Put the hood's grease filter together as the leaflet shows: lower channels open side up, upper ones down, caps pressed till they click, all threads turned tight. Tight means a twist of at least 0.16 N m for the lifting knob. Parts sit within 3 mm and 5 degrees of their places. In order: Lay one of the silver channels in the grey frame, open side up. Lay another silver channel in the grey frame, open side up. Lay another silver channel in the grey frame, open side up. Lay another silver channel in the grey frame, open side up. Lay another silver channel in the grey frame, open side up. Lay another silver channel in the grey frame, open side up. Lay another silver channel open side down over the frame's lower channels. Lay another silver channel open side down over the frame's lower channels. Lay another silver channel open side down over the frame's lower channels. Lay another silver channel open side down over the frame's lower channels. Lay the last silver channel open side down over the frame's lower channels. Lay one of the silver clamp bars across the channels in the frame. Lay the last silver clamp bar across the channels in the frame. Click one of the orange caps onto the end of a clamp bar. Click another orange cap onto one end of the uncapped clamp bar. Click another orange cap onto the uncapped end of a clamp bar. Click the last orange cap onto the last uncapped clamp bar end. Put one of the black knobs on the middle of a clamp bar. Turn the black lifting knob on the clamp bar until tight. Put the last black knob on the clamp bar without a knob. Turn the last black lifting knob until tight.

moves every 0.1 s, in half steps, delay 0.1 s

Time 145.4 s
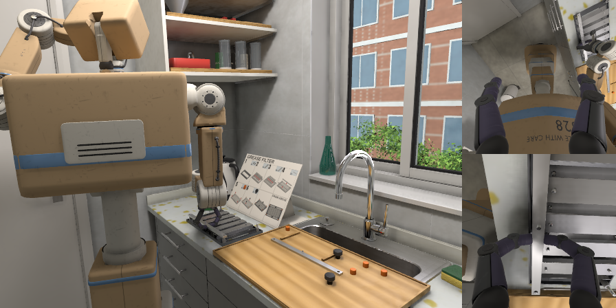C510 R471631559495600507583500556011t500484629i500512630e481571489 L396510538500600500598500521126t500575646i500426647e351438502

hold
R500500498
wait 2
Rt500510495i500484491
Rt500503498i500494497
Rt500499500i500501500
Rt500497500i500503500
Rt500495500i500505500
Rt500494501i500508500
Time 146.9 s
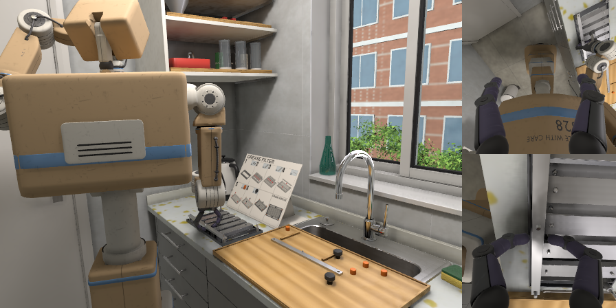C510 R471632559495600507583500556027t500477630i500521630e480571489 L396510538500600500598500521126t500575646i500426647e351438502

R525448484497500497500
R549446472495500495500
R575460462492500494500
R592480454490500492500
R602492451488500491500
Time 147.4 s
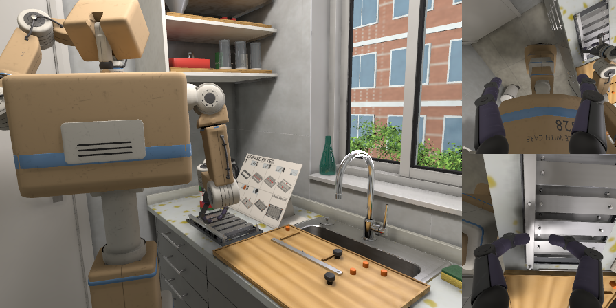C510 R480621554498600505583499556028t500478630i500522630e492570487 L396510538500600500598500521126t500575646i500426647e351438502

R606496452488498493500
R602496455490498494500
R604498453490500494500
R604498451490500494500e519494483
R603498447e513496487
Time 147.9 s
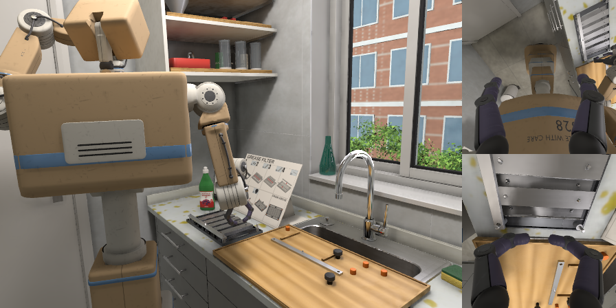C510 R507621542504600496583499557028t500478630i500522630e497569480 L396510538500600500598500521126t500575646i500426647e351438502

R601498441496500499500
R596498436494500499500
R592498429
R587498424498500500500
R581498417
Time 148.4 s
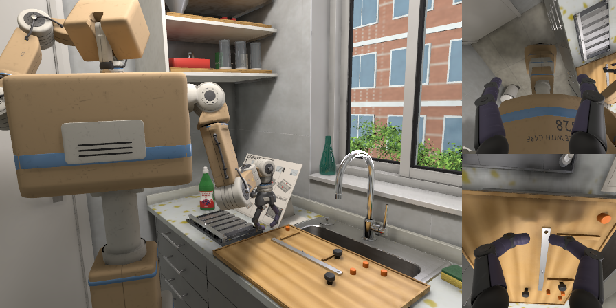C510 R532621528504600491582502557028t500478630i500522630e498568477 L396510538500600500598500521126t500575646i500426647e351438502

R576498412
R573498407501500498500
R566502406504500499500
R559510412504498499500
R550520423504498499500
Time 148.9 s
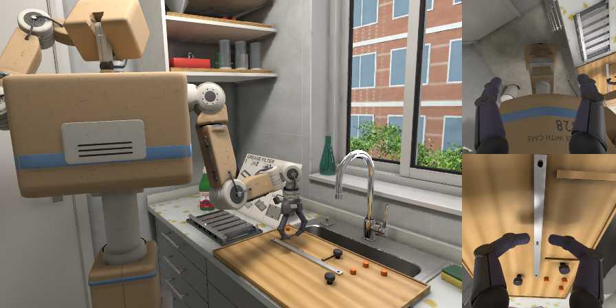C510 R552621506502600494582501557028t500478630i500522630e494569477 L396510538500600500598500521126t500575646i500426647e351438502

R532528445
R513528470
R503518487
hold
hold
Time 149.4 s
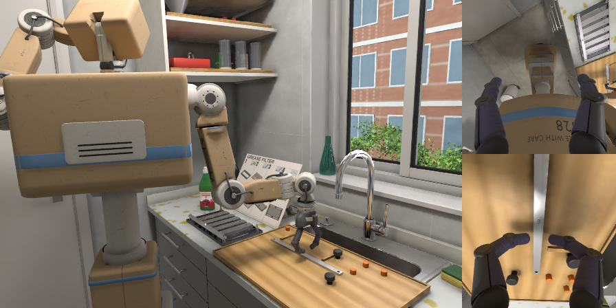C510 R560627494502600496582500557028t500478630i500522630e494570484 L396510538500600500598500521126t500575646i500426647e351438502

R500498498
R500500498
R499510496
R501520494
R499526496
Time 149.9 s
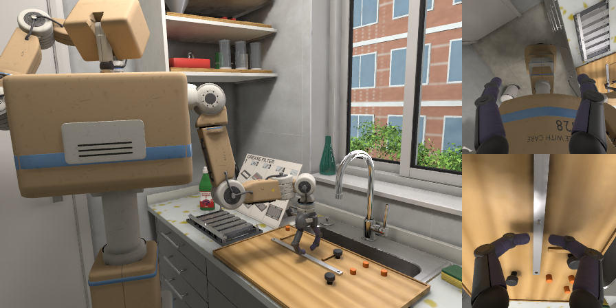C510 R560628494503600496582500557028t500478630i500522630e494570484 L396510538500600500598500521126t500575646i500426647e351438502

R500524498
R498518499
R500510498
R497506497i500500501
Rt500504501i500496501
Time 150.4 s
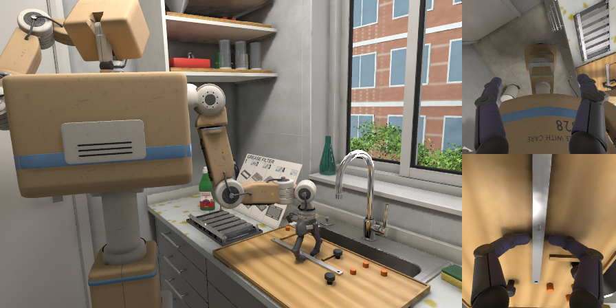C510 R560633494503600496582500557027t500478629i500522629e494570488 L396510538500600500598500521126t500575646i500426647e351438502

hold
hold
Rt500502501i500496501
hold
Rt500502501i500497501
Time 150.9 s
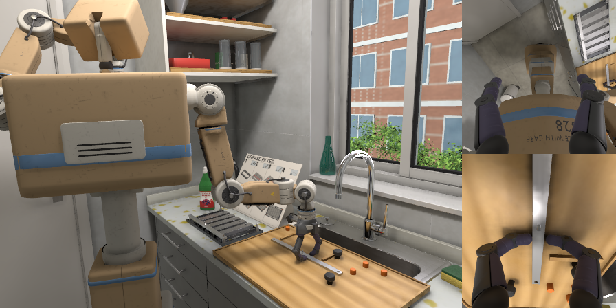C510 R560633494503600496582500557020t500482629i500518629e494570488 L396510538500600500598500521126t500575646i500426647e351438502

Rt500497501i500497501
Ri500497501
Ri500497501
Ri500497502
Ri500497502
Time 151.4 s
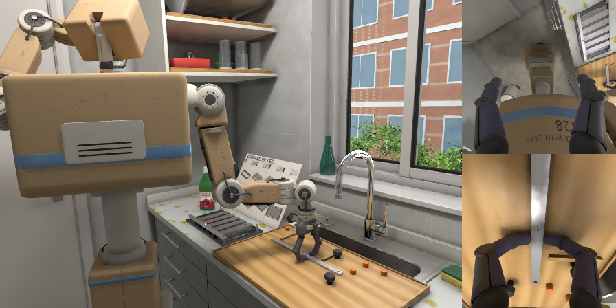C510 R561633494503600496582500557016t500480628i500513629e494570488 L396510538500600500598500521126t500575646i500426647e351438502

Rt500501501i500501501
Rt500506499i500494497
Rt500511496i500486492
R495500497502502501500t500513494i500481489
R498482499505502503500
R497460503507500504500i500480489
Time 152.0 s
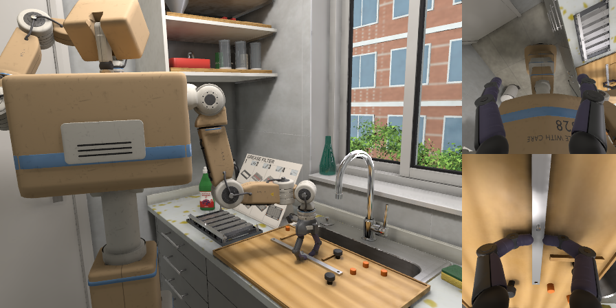C510 R560633494502600497582500557013t500483628i500513629e494570488 L396510538500600500598500521126t500575646i500426647e351438502

R486440520t500513494i500480488
R469436542t500513493i500480487
R453454569
R442474586
R438490595
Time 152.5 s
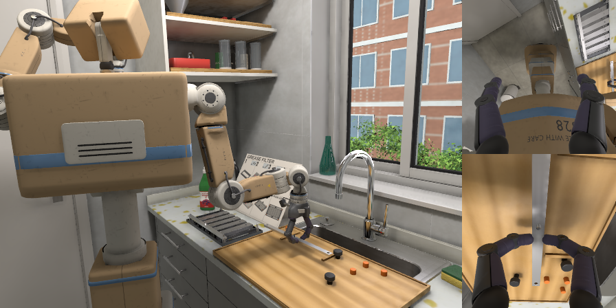C510 R553621504502600499582500557012t500484629i500513630e493570481 L396510538500600500598500521126t500575646i500426647e351438502

R437494599502502501500
R439496597
R438496595e517500519
R438496595
R439496597
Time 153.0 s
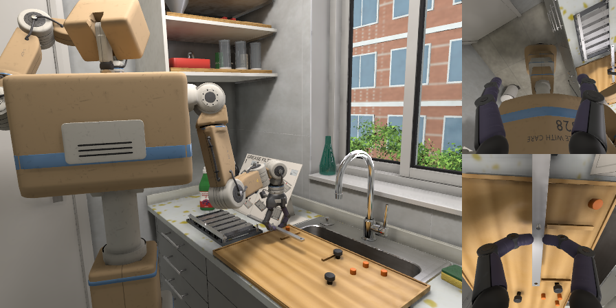C510 R538621530501600498583500556012t500484629i500513630e494570481 L396510538500600500598500521126t500575646i500426647e351438502

R437494599
R437496597
R437496597
R439494597502502501500
R437494599
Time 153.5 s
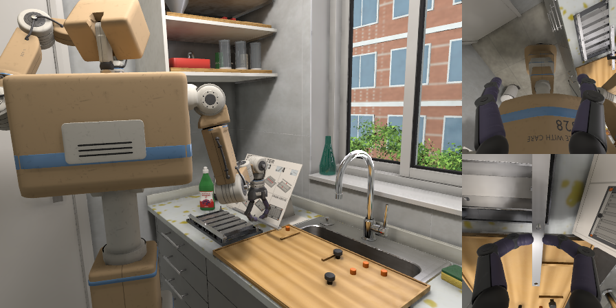C510 R522621555501600499583500556012t500484629i500513630e497569494 L396510538500600500598500521126t500575646i500426647e351438502

R437494597
R443494588
R449496580
R463498560
R472500539
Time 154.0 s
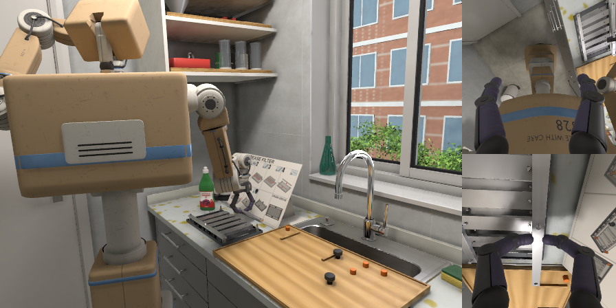C510 R508621578501600499583500556012t500484629i500513630e493566513 L396510538500600500598500521126t500575646i500426647e351438502

R486498518
hold
hold
hold
hold
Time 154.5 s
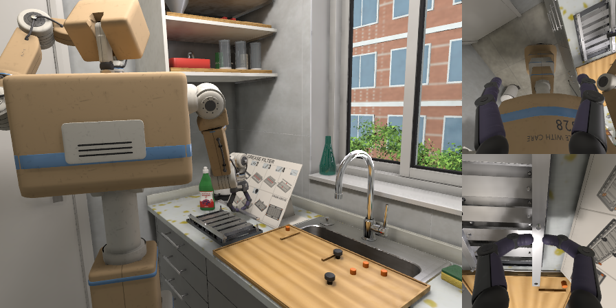C510 R505622582501600499583500556012t500484629i500513630e491564518 L396510538500600500598500521126t500575646i500426647e351438502

R499502496
R499506496
R499508496
R500508498
R500506498
R500506498
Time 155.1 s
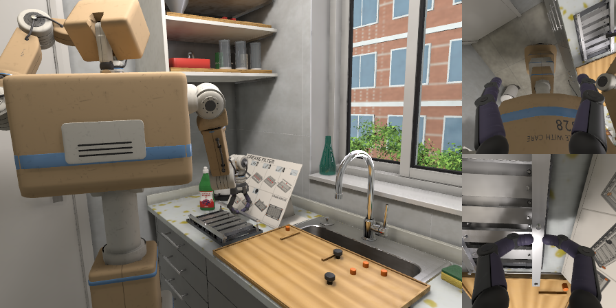C510 R505624581501600499583500556012t500484629i500513630e489564518 L396510538500600500598500521126t500575646i500426647e351438502

R500508498
R500508498
R497508497
R497506497
R500506498
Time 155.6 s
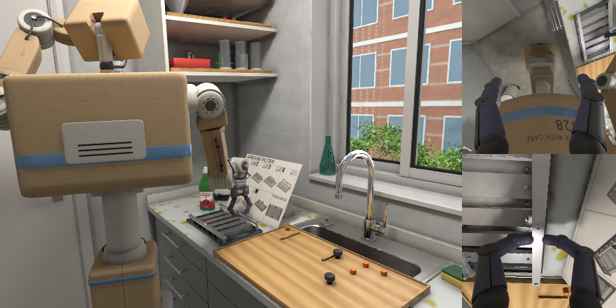C510 R505627581500600499583500556012t500484629i500513630e488564518 L396510538500600500598500521126t500575646i500426647e351438502

R500508498
R498508499
R498508499
R497508497
hold
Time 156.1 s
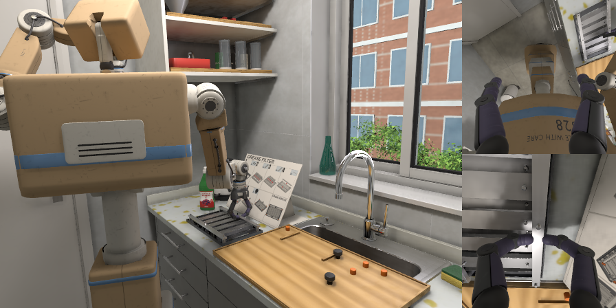C510 R505630582500600499583500556012t500484629i500513630e487564519 L396510538500600500598500521126t500575646i500426647e351438502

hold
hold
R500496498
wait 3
Rt500509495i500485491
Rt500503499i500495498
Rt500499500i500501500
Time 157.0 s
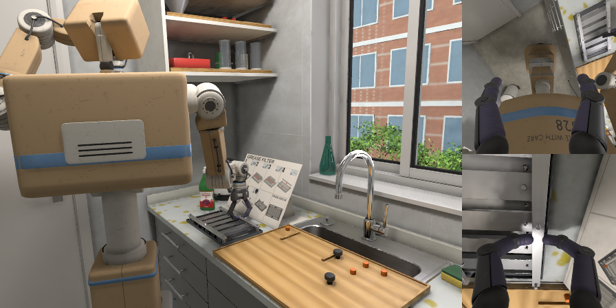C510 R505631582501600499583500556012t500484629i500513630e486564519 L396510538500600500598500521126t500575646i500426647e351438502

Rt500496500i500503500
Rt500494500i500506500
Rt500494501i500508500
Rt500498500i500506500
Rt500501500
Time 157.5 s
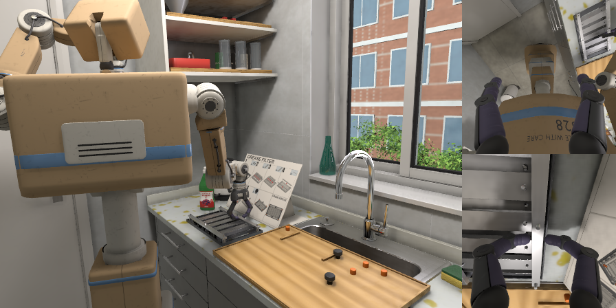C510 R506631582501600499583500556024t500477630i500518630e486564519 L396510538500600500598500521126t500575646i500426647e351438502

R497494497
R497480497
R500466492
R501452471
R502446446
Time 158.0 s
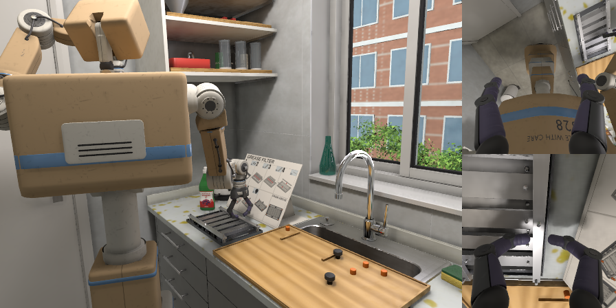C510 R505628581501600500583500556026t500478630i500521630e488565518 L396510538500600500598500521126t500575646i500426647e351438502

R502454419
R500466405
R500478412
R500486428
R499492459
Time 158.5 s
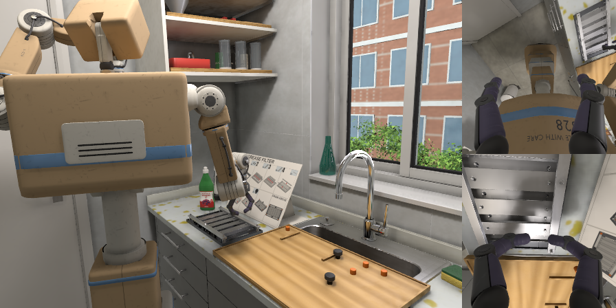C510 R506618563501600501583499556026t500478630i500521630e497569499 L396510538500600500598500521126t500575646i500426647e351438502

hold
hold
R500498498
Rt500500501i500500501
Rt500493507i500507507
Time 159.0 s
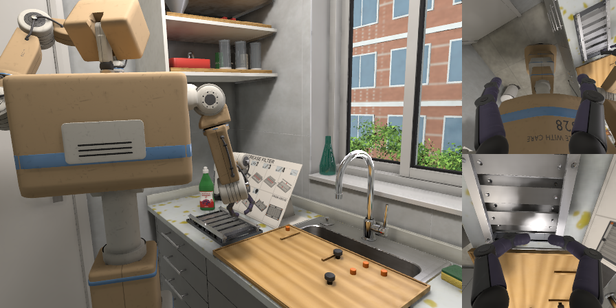C510 R506618558501600500583500556026t500478630i500521630e498569495 L396510538500600500598500521126t500575646i500426647e351438502

Rt500478516i500524516
Rt500459516i500537516
Rt500458509i500540509
Rt500470501
Rt500485498i500518499
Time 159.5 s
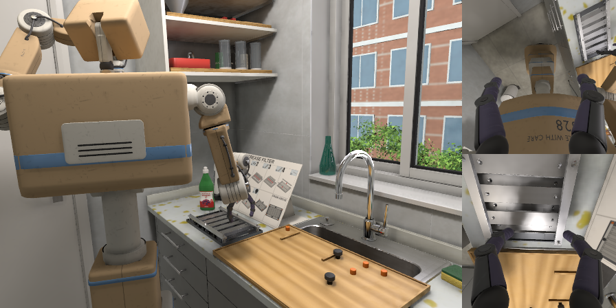C510 R506618558500600499583500556100t500440648i500556648e498569495 L396510538500600500598500521126t500575646i500426647e351438502

hold
Ri500504499
R501496496500498498500t500506500i500493500
R512496491501486498500t500512500i500488500
R523496484505472497500t500512499i500489499
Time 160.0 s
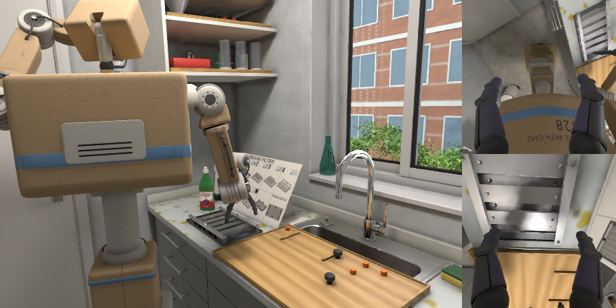C510 R506618558501600499583500556126t500427647i500572647e498569495 L396510538500600500598500521126t500575646i500426647e351438502

R528496481505464495500t500509499i500490499
R530496479501462496500t500507499i500490499
R530496481499462496500t500505500i500489500
R528496481499462496500t500505500i500488500
R529496483499460496500t500506500i500488500
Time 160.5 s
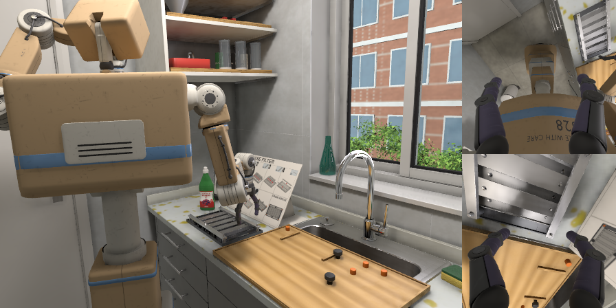C510 R514617554503600502563496578094t500443646i500554646e497569490 L396510538500600500598500521126t500575646i500426647e351438502

R529496483497460497500t500508500i500488500
R527498483497462497500t500508500i500488500
R527498483499462496500t500508500i500488500
R527498483499462496500t500508500i500488500
R527496483499462494500t500508500i500488500
